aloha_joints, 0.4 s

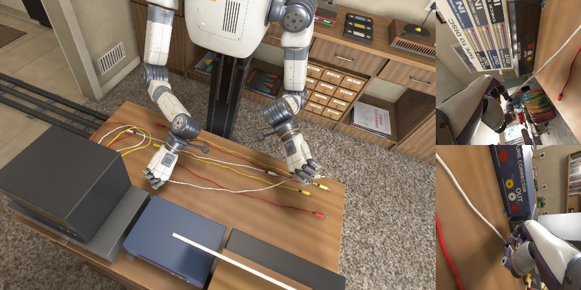R joints 26 1 -50 84 -25 -84 21, 564 -37 819, 15 -54 -83, 96 27 -1, 1, tips 18 34 106, 18 57 108, 7 45 62, -10 43 56, -22 42 51. L joints -8 17 2 129 -38 -75 -19, 440 444 978, 4 89 -45, -100 0 -7, 2, tips 19 -34 107, 19 -56 108, 6 -45 63, -10 -43 56, -22 -42 51. Torso joints 750. Camera 900 251 1572, -60 -15 -79, -36 93 10
[-0.137, 0.301, 0.026, 2.258, -0.665, -1.311, -0.331, 0.02, 0.019, -0.034, 0.107, 0.019, -0.056, 0.108, 0.006, -0.045, 0.063, -0.010, -0.043, 0.056, -0.022, -0.042, 0.051, 0.456, 0.010, -0.872, 1.466, -0.437, -1.460, 0.370, 0.02, 0.018, 0.034, 0.106, 0.018, 0.057, 0.108, 0.007, 0.045, 0.062, -0.010, 0.043, 0.056, -0.022, 0.042, 0.051, 0.750]

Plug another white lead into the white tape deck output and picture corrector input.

[-0.224, 0.480, 0.156, 2.288, -0.220, -1.162, -0.428, 0.00, 0.019, -0.045, 0.101, 0.020, -0.047, 0.103, 0.006, -0.044, 0.063, -0.010, -0.043, 0.056, -0.021, -0.041, 0.051, 0.540, -0.022, -1.022, 1.581, -0.417, -1.574, 0.258, 0.00, 0.018, 0.041, 0.103, 0.019, 0.051, 0.105, 0.007, 0.045, 0.062, -0.010, 0.043, 0.055, -0.021, 0.041, 0.051, 0.750]
